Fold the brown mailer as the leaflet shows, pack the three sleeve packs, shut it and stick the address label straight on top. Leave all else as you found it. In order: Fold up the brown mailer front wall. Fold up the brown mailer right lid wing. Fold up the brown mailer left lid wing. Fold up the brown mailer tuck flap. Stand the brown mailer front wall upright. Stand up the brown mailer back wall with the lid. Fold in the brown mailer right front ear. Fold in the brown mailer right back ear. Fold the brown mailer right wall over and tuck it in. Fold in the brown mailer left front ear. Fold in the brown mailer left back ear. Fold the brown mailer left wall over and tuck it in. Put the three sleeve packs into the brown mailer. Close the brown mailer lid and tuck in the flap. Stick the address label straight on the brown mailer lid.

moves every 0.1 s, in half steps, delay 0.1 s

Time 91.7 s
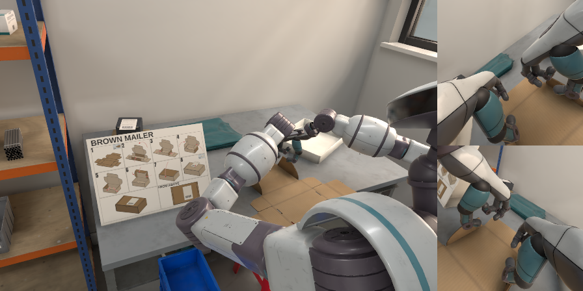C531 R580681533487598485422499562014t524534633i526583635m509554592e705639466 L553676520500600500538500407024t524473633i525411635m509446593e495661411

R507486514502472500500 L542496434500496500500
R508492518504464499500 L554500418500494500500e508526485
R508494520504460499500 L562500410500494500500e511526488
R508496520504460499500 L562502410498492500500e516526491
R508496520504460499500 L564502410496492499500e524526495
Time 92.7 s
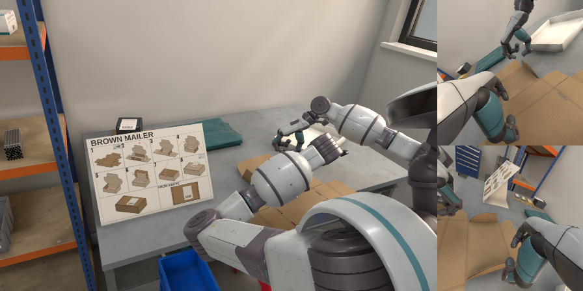C531 R584677542497599488400497506014t524534633i526583635m509554592e693638472 L582676481501600499547498412024t524473633i525411635m509446593e500669408

R508496520505460497500 L575508425487492495500e495388567
R508494520505460497500 L577506425487492495500e517404561
R510494521505460497500 L576510427487492495500e531424554
R508494518505460497500 L573516431489492493500e541448544
R505496513502470499500 L552532451e528458531
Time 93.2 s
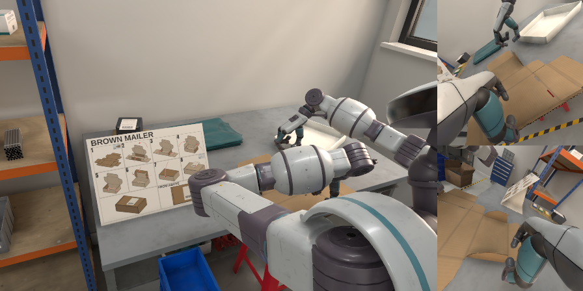C531 R587675547501600492405499470014t524534633i526583635m509554592e681634477 L601678462506599491553490416024t524473633i525411635m509446593e500643424

L526548475495498497500e508454520
R500500502 L508556494e495452513
L500552498e494462509
L500534500498500500500e496474507
L500516500e497488503
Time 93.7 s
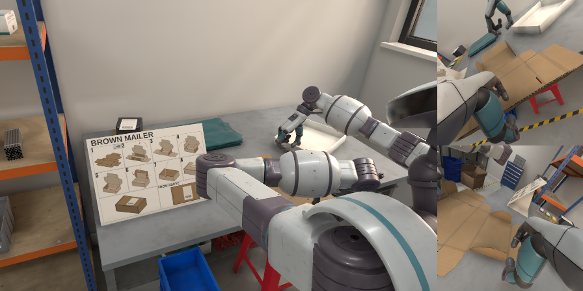C531 R587675548502600493408499461014t524534633i526583635m509554592e675632479 L606690457507599489554487417024t524473633i525411635m509446593e503632430

hold
hold
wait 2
R500500500 L500500500
R500498498 L500498498
R499496496 L501496494
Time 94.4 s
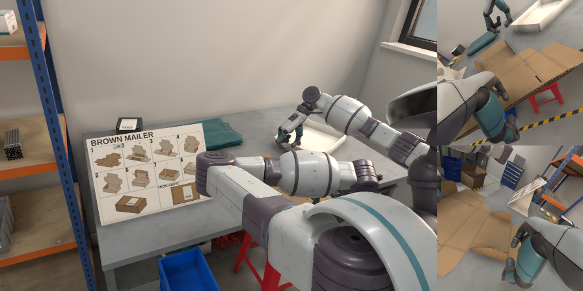C531 R587675548502600493408500461014t524534633i526583635m509554592e675632479 L606691457507599488554486417024t524473633i525411635m509446593e503631430

hold
L500498498
hold
hold
R470504532500504500500 L499502504t500498500i500502500e500488502
R439504562500508500500 L499504506t500495500i500505500e499476506
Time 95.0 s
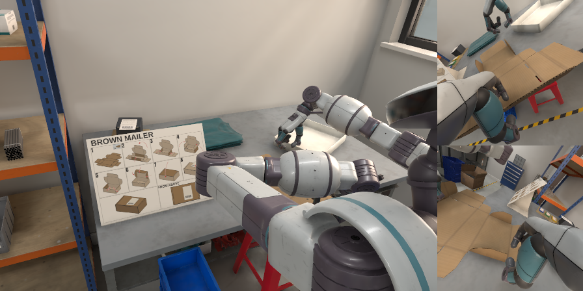C531 R587674548502600493408500461014t524534633i526583635m509554592e676632479 L607690456507599488554486417024t524473633i525411635m509446593e503631430

R419504576500510498500 L497504505
R424508573502510499500 Li501505500
R448504549 L498500501t500498500i501505500e498492501
R479500522 L499498504i501505500e497478503
L499498506t500498500i500505500e495478503
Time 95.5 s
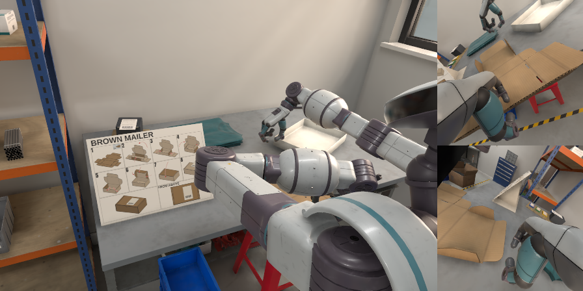C531 R571676564502600492405499468014t525534633i526583635m509554593e644624483 L606691457508599488554486417015t524467633i526419635m509446593e503626431

R504498501502502499500 L498498508t500497500i500505500
L494500507t500497500i500505500
L494500509t500496500i501505500
L494500507i501505500
L496500507t500502500i501505500
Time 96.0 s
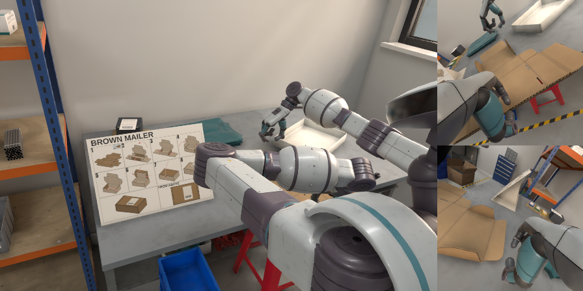C531 R571675564502600493405500469014t525534633i526583635m509554592e645624483 L605691459507599488554486417008t524463633i527426635m509446593e502624431

L496500507i500505500
L496500507i500505500
L496500507i500505500
L494498507t500498499i500501499
Lt500494498i500502498m500500498
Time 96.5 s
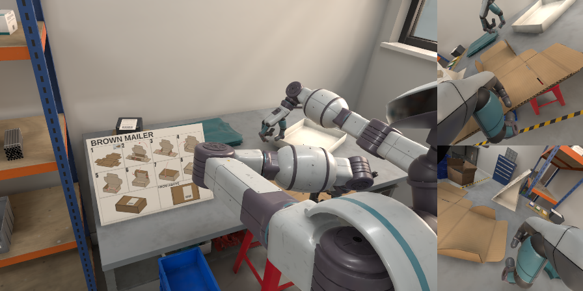C531 R571675564502600493405500469014t525534633i526583635m509554592e645624483 L604690461507599488554486417006t524466633i528433635m509446593e501624431

L498500501t501491497i501504496m500501496
Lt501491497i501506497
Lm500500496
Lt500493498i501506498m500500496
Li501507498m500500496
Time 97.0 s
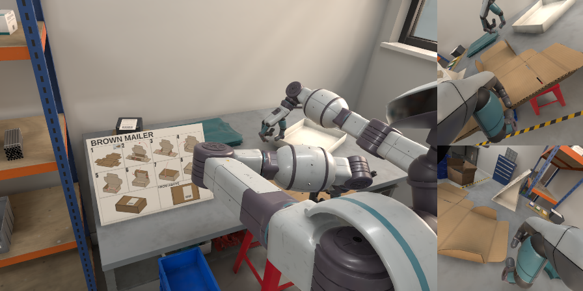C531 R571675564502600493405500469014t525534633i526583635m509554592e645624483 L603690461507599488554486417000t525460632i528435633m509446587e501624431

Lt500493498m500500496
Li501507497m500500496
Lt501492497m500500496
hold
Lm500499497
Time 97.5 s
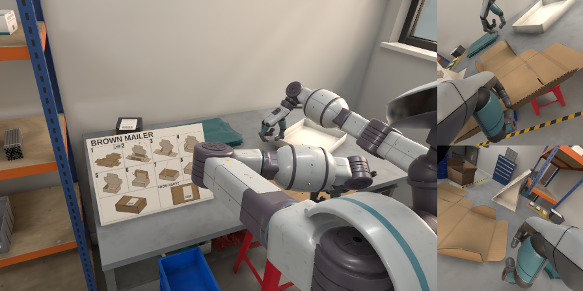C531 R571675564502600493405500469014t525534633i526583635m509554592e645624483 L603690461507599489554486417000t524459632i528436634m509446581e501624431

hold
L491500510
L477500530498502500500e479488491
L463502543498504500500i502508496m500499499e468484486
L456502547e465484484
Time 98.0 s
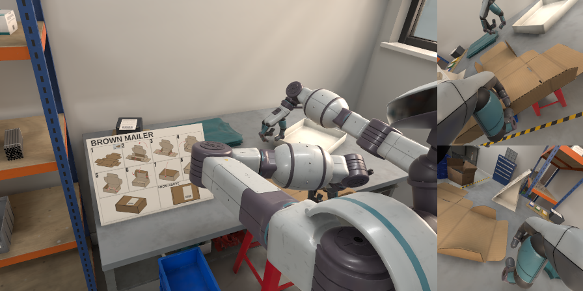C531 R571675564502600493405500469014t525534633i526583635m509554592e645624483 L601690465507599488553486416000t525457631i528437634m509445579e499623430

L456502549500504498500t500494499i501508496e465488482
L456500549
L458502548500504500500
L458502548500504500500t501493498
L458502550502506500500e475488486
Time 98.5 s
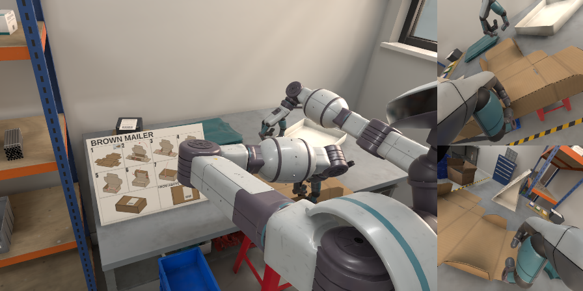C531 R571675564502600493405500469014t525534633i526583635m509554592e645624483 L589690478507599487550485414000t524457632i528438634m509444578e490619425

L458502548e475486486
L466502539502504500500
L483502521500502498500
hold
hold
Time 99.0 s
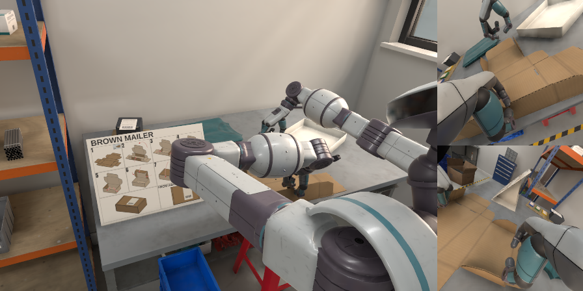C531 R571675564502600493405500469014t525534633i526583635m509554592e645624483 L582690486507599487547485413000t524457632i528438634m509444578e486618423

L500502498
L499502504
L501502513
L501502521
L501502523
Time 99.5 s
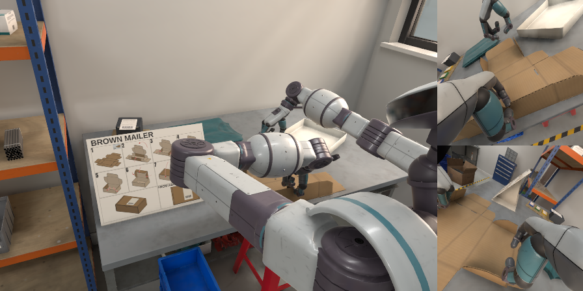C531 R571675564502600493405500469014t525534633i526583635m509554592e645624483 L582690488507599488547486413000t524457632i528438634m509444578e487618423

L499502520
hold
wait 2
Lt501496499i501504498
Lt499500500i500501500
Lt500501500i500499500
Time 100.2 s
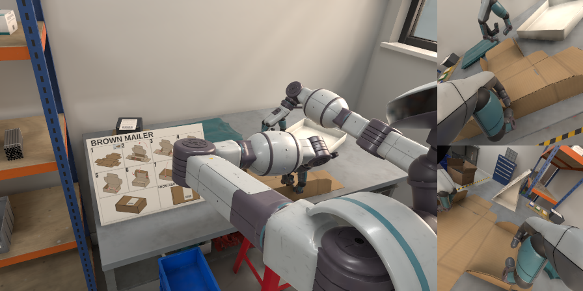C531 R571675564502600493405500469014t525534633i526583635m509554592e645624483 L582690491507599488547486413000t524457632i529438635m509444578e487618424

hold
Lt501501500i500499500
Lt500501500i499498501
Lt500505500i499495501m500500501
Lt500509500i498488500m500501507
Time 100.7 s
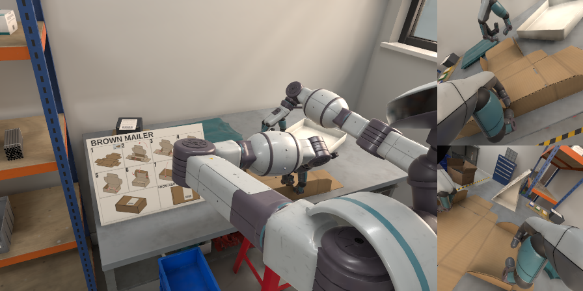C531 R571675564502600493405500469014t525534633i526583635m509554592e645624483 L582690491507599488547486413000t524459632i528436635m509444578e487618424

Lt501511499i498484500m500502509
Lt501514501i498484500m500502509
Lt500511502i498486500m500500507
Lt499508505i499490500m500499505
Lt499503503m500499504
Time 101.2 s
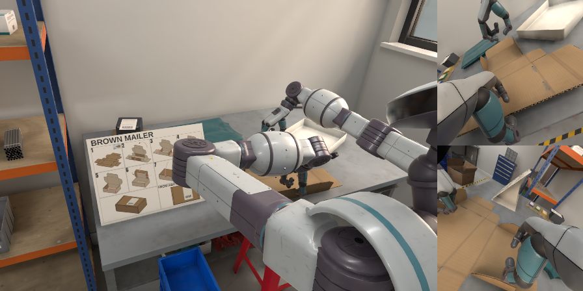C531 R571675564502600493405500469014t525534633i526583635m509554592e645624483 L582690491507599488547486413026t524476633i525415635m509446590e487618424

Lt500500501
Lt501498497
hold
Lt500497498
hold
L500488500
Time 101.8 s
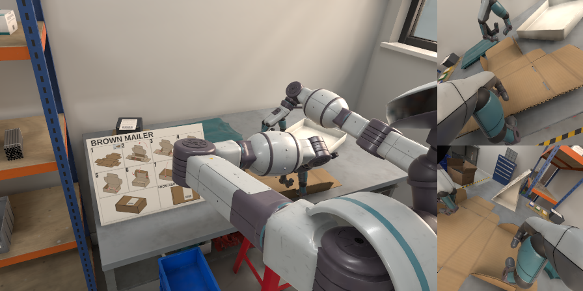C531 R571675564502600493405500469014t525534633i526583635m509554592e645624483 L582690491507599488547486413027t524475633i525411635m509446593e487618424

L500464500e501472504
L500450502501508502500e499464504
L501452502503518505500t500499500e494462501
L500468502504528507500
L499480504504536509500
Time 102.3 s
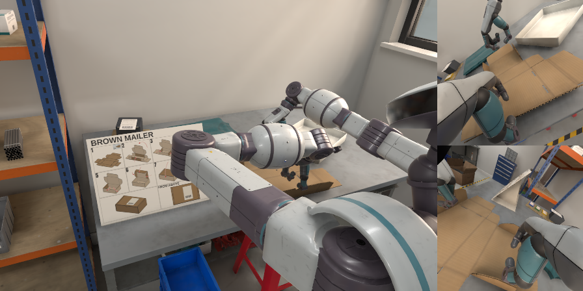C531 R571675564502600493405500469014t525534633i526583635m509554592e645624483 L582681491503599489538489408025t524473633i525411635m509446593e486610424

L497490505504538509500
L499494504504538507500
L500496502506538508500e482484488
L500494502506538508500
L499492504506538510500
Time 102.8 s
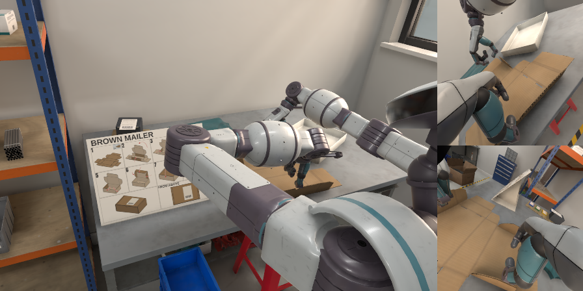C531 R571675564502600493405500469014t525534633i526583635m509554592e645624483 L581679493491599495505495400025t524473633i525411635m509446593e482606422

L499496504504538509500
L499496504504538507500e484482488
L497494503506538508500
L497494503506538508500
L500498502506538508500
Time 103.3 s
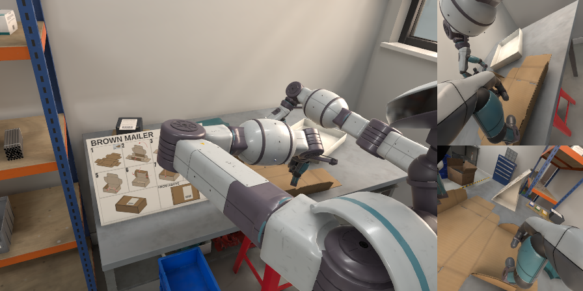C531 R571676564502600493405500469014t525534633i526583635m509554592e645624483 L581677494483598504475499403025t524473633i525411635m509446593e480602420

L501502504504538507500e486486489
L501504506506538508500
L502506511507538506500
L502510509507538506500
L502510511509538506500e495488495
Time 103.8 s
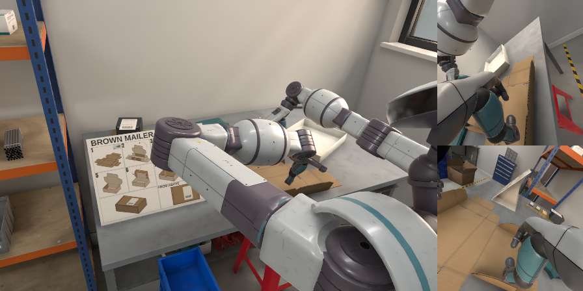C531 R571676564502600493405500469014t525534633i526583635m509554592e645624483 L581678496479596517441501419025t524473633i525411635m509446593e476600416

L502510511508538508500e493484494
L502510511506538508500e499486498
L504508511507538506500e499486498
L502514511507538506500e499484498
L502520509509536506500e502486500
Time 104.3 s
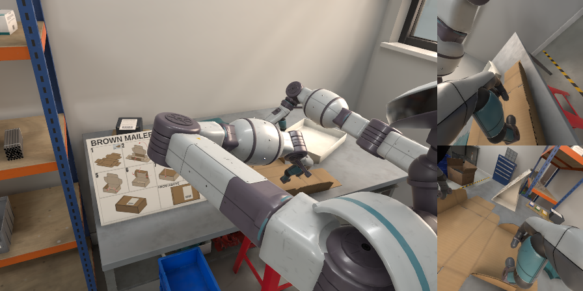C531 R571676564502600493405500469014t525534633i526583635m509554592e645624483 L582681500480593531417501444025t524473633i525411635m509446593e475596416

R518500504500506500500 L501532506507530506500e503498503
R549506509500516500500 L501548504503518503500e503518505
R565516513500520500500 L501558502
R551532510500516502500 L504560501500502500500
R523532505500508502500 L500556500
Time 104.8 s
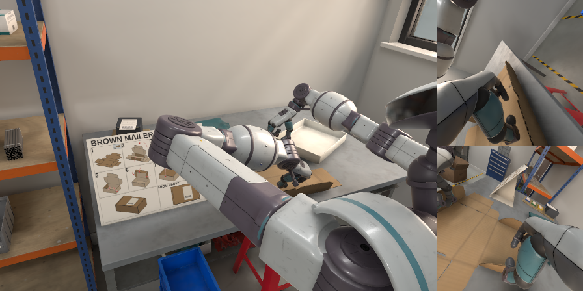C531 R580678566502600493402500478014t525534633i526583635m509554593e655627482 L582691501483591537410500457025t524473633i525411635m509446593e476598417

R506520501 L496552499
L496542499
L499534498
L499532498
Li500499502
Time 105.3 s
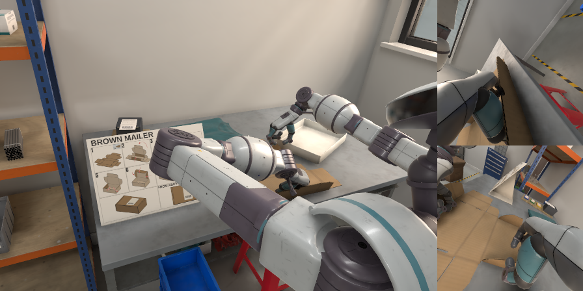C531 R582680566501600493402500480014t525534633i526583635m509554593e658629482 L582699501484591538410501457025t524473632i525411633m509446593e476607417

R501506504 Lt501499501i500500502
Lt501497500i500502501m500500497
Lt501494500i500505501m500501496
hold
Lm500500496
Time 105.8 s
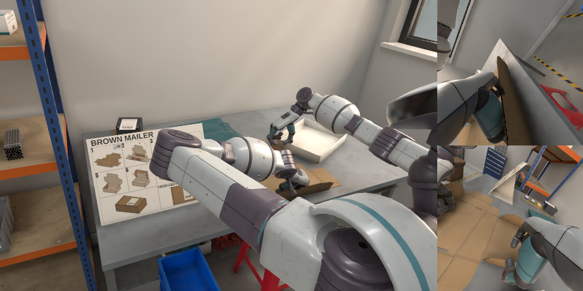C531 R582681566501600493402500480014t525534633i526583635m509554593e658630482 L582700502484591537410502457020t523469631i525413632m509446589e476608417

R499502506 Lt501498501m500500496
Lt501500501i500501502m500500496
Lt502502501m500500496
Li500500502
Lt501503502m500499499
R499502504 L497526493t501504502i499499503m500500502
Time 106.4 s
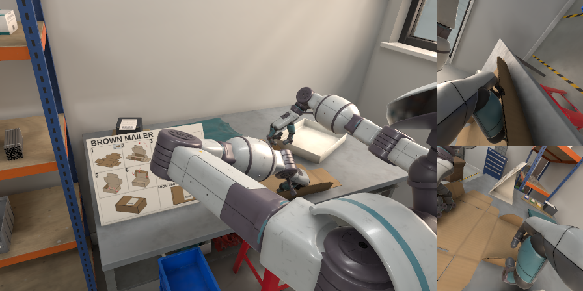C531 R582681566501600493402500480014t525534633i526583635m509554593e657629482 L582700502484591537410502457019t523468631i525413632m509446583e476608417

R497504512 L497510497m500500504e507488506
R494506519 L494494501m500500504e505474505
R493508523 L491494514m500500504e505474505
R494510519 L487498528t501502500i500498501m500500506e510486509
R495504511 L493508523t500501500
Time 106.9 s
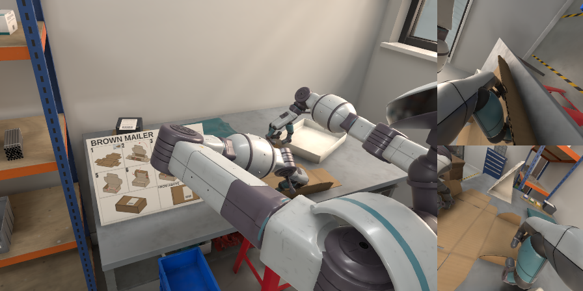C531 R581682570501600493402499480014t525534633i526583635m509554593e652627482 L581699503483592537410501457023t524472633i525412635m509446588e477605417

L498518508t500501500i500499500
L500524498
R501502502 L500530498
L500532498i499498502
Li499498503
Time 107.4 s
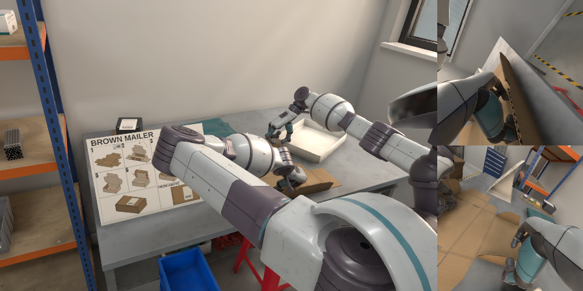C531 R581682570501600493402500480014t525534633i526583635m509554593e648626482 L580699505484591537410501457024t524472632i525412633m509446592e478605418

R499504504500502500500 Lt501501502i499498504
hold
Li499497505
Lt501501503
Lt501502503
R501506506 Lt502502503i499496505
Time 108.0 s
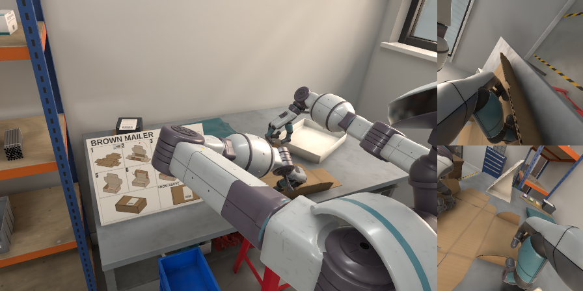C531 R581682570501600493402500481014t525534633i526583635m509554593e649626482 L581699505484591537410502457023t523472633i525412634m509446592e478605418

R501508506
Li499495504
Li499494504
R499504504
hold
Li499493504
Lt503502502i499493505
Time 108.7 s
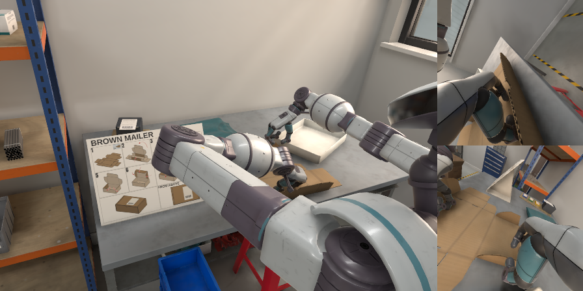C531 R581682570501600493402500481014t525534633i526583635m509554593e648626482 L581699505484591537410502457023t524472633i525412635m509446592e478605418

Li499492505
Lt503503502
hold
Li498491505
hold
R501510504t499503500i500497500 Li498490505
R501518504t500505500i501495500
R501526504
R501530504i500495500 Lt504503502i498489505
R501530504t500501500i500495500
R501530504t500501500 Lt504504502i498488505
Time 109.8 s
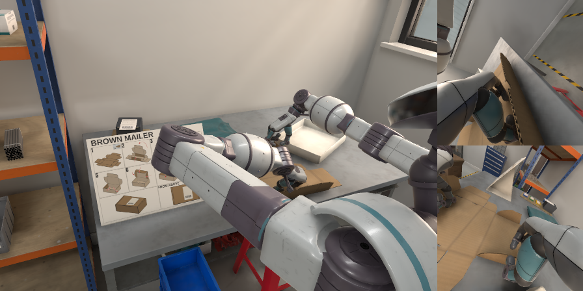C531 R581686570501600493402500481007t524538633i526578635m509554592e647627482 L581699505484591538410502457023t524472633i525412634m509446592e478605418

R499524504t500502500i501495500
R499516504t500503500i501495500 Lt504504503
Rt500504500
Rt499504500i500495500 Li498487506
Rt500499500i500495500
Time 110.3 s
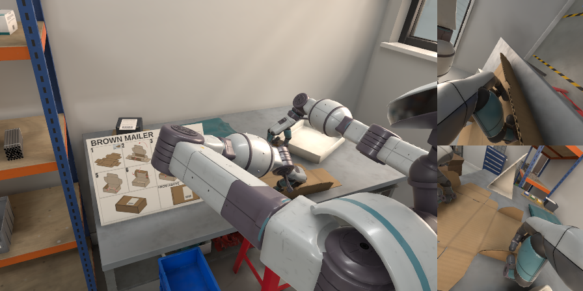C531 R581690570501600493402500481000t524542633i528570635m509554592e646629482 L580699505484591538410502457023t524472633i525412635m509446592e478605418

Lt504505503
Rt500502499i500499499 Li498486505
Rt501509497i501496497m500500497
Rt501513495i502492495m500499496 Lt505506502
Rt501512495m500500496
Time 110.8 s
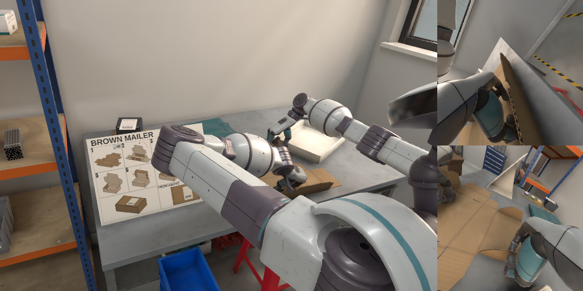C531 R581690570501600493402500481000t524543633i528566634m509554592e646629482 L580699505484591537410502457023t524472633i525412635m509446592e478605418

R501504504i501491496m500500496
R502494500504500501500m500500496 Li498485506
R505480497510500502500m500500496e574512499
R511464488518500504500i502491495m500500496
R513454480523500505500m500500496
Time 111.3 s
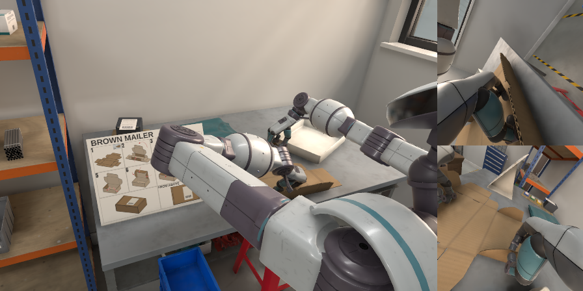C531 R581687569501600498402500481000t524547633i528565635m509554585e659631481 L580699505485591538409502458024t525473633i525411635m509446592e478605418

R517446469529500507500
R520442459533500508500m500500497
R525440446535500508500t502510495i502489494m500501497 Lt503505503i498485506
R527442438537500511500
R531450429539500511500e630498452
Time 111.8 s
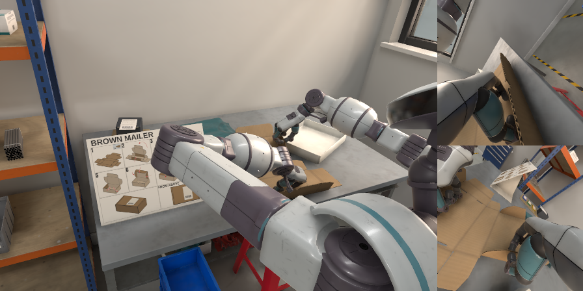C531 R585672560496596527402501481000t525547633i531564635m509555579e692634474 L580699505485591537409502458025t525473633i525411635m509446592e478605418

R532460423539498509500e626494445
R535472420539498509500e619494439 Li498484506
R535484418539498509500e611494435
R536498414537498507500
R534508414537498507500
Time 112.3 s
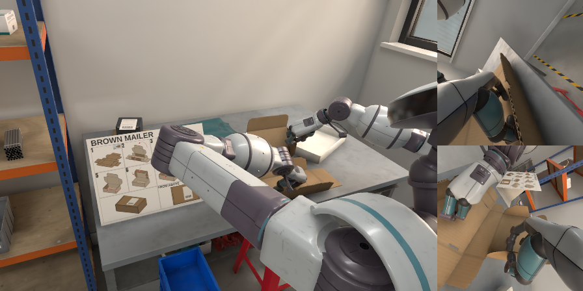C531 R592662541489580560402500482000t524546633i534565636m509555578e722633458 L580699505485591538409502458025t525473633i525411635m509446592e478605418

R533518419536498506500t503511495i496489492m500501501 Lt503505503
R529524429532498505500
R514518464
R498504510496498499500 Lt502504502
R483494554477500495500 Li498485505
